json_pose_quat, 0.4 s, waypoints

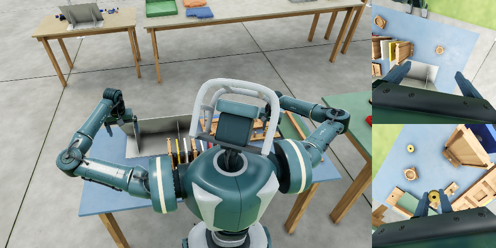R 487 -349 204, 0 0 -100, 57 82 0, 25. L 430 380 376, 0 0 -100, 0 100 0, 110. Base. Camera -424 159 1203, 72 -6 -69, -13 -99 -5
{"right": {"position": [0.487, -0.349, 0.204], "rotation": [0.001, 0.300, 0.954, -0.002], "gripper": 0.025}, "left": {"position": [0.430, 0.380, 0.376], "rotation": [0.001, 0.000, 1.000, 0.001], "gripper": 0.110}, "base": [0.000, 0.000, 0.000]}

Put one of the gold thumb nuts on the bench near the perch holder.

{"right": {"position": [0.503, -0.387, 0.140], "rotation": [0.002, 0.312, 0.950, -0.003], "gripper": 0.000}}
